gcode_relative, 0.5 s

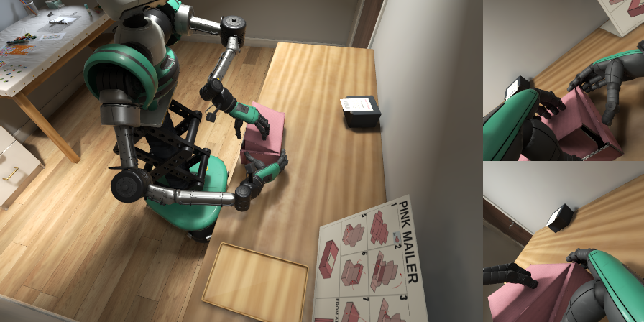R 469 -227 876, -21 96 -18, 97 19 -14, 96, tips 15 -20 119, 21 114 119, 4 114 121, -12 115 117, -28 112 97. L 419 -178 910, 13 -1 -99, -99 10 -13, 78, tips 15 0 125, 21 -93 125, 5 -94 125, -13 -92 122, -27 -90 109. Base. Camera 474 -821 1591, -9 61 -79, 100 8 -6

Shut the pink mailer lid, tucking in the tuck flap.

T2 G91 G1 X-7.2 Y1.3 Z-1.5 A0.6 B2.2 C-0.1 S94.5
T2 M100 (thumb) -0.2 7.1 -0.3
T2 M100 (index) -0.7 -5.0 0.7
T2 M100 (middle) 0.1 -11.3 -0.8
T2 M100 (ring) -0.1 -8.1 0.2
T2 M100 (little) -1.2 -6.5 -2.9
